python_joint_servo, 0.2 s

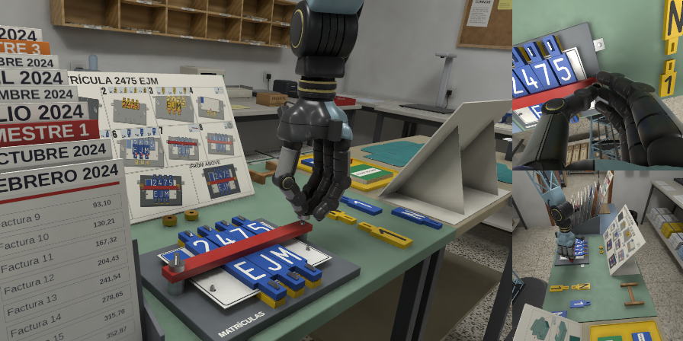R joints -32 40 -25 119 31 28 78, 606 98 93, -1 -4 -100, -7 -100 4, 0, tips 0 -11 176, 30 6 177, 0 10 179, -30 6 177. Torso joints 626. Base. Camera 97 511 335, 82 -49 -29, -49 -87 9
arm.servo_j([-0.555, 0.704, -0.435, 2.082, 0.540, 0.485, 1.361])
arm.gripper.move(0.000)
arm.move_thumb(0.000, -0.011, 0.176)
arm.move_index(0.030, 0.006, 0.177)
arm.move_middle(0.000, 0.010, 0.179)
arm.move_ring(-0.030, 0.006, 0.177)
torso.move(0.626)
base.move(0.000, 0.000, 0.000)

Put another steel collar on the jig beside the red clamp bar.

arm.servo_j([-0.552, 0.705, -0.432, 2.082, 0.541, 0.481, 1.359])
arm.gripper.move(0.008)
arm.move_thumb(0.000, -0.018, 0.176)
arm.move_index(0.030, 0.016, 0.178)
arm.move_middle(0.000, 0.016, 0.178)
arm.move_ring(-0.030, 0.016, 0.178)
